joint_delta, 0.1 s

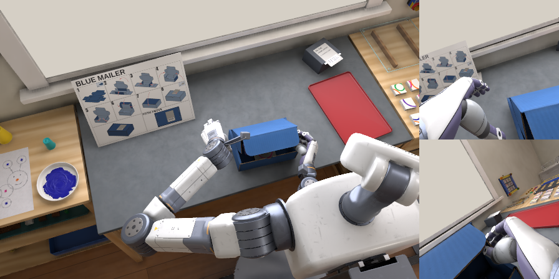R joints -5 21 -53 109 -80 -73 159, 455 -96 118, 92 31 -25, 37 -89 27, 0, tips 17 41 124, 22 58 126, 4 53 124, -12 51 120, -27 52 109. L joints 27 57 -47 131 22 -66 81, 486 180 174, 17 -33 -93, -98 -19 -11, 92, tips 15 7 124, 21 -100 125, 4 -100 125, -13 -101 122, -27 -100 105. Torso joints 754. Base. Camera -97 369 1349, 44 -11 -89, -24 -97 0

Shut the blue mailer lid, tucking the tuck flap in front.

R500503499501500503500500t494511495i499488495m500501500r500501500l500500500 L611450454483600403402501t500500500i500500500m501500500r500500500l500500500 T499 B500500500
